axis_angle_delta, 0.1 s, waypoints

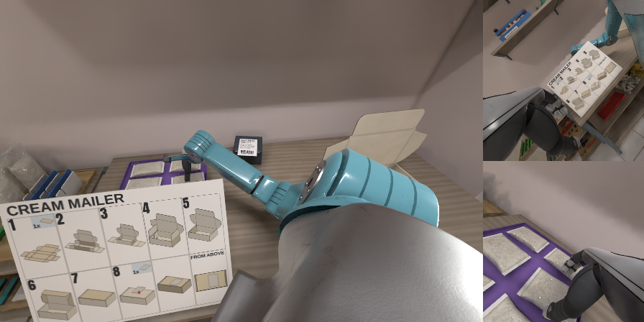R 541 -455 56, 19 17 -97, 67 -74 0, 72, tips 15 4 125, 21 91 126, 4 90 125. L 380 242 305, 6 -12 -99, -46 88 -14, 49, tips 15 -15 124, 21 -79 125, 4 -79 126. Base. Head -62 40. Camera 110 -75 568, 36 -68 -64, -88 -47 0

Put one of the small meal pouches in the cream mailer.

right position: 0.1 0.1 -0.7; rotation: 0.01 -0.21 0.98 0.2; gripper: 7.5; thumb: 0.0 -0.2 0.0; index: 0.0 0.1 0.0; middle: 0.0 0.1 0.0
left position: 0.0 0.0 0.0; rotation: 0.81 0.20 -0.55 0.3; gripper: 4.9; thumb: 0.0 0.0 0.0; index: 0.0 0.0 0.0; middle: 0.0 0.0 0.0
base: 0.0 0.0 0.0
head: 0.7 0.1
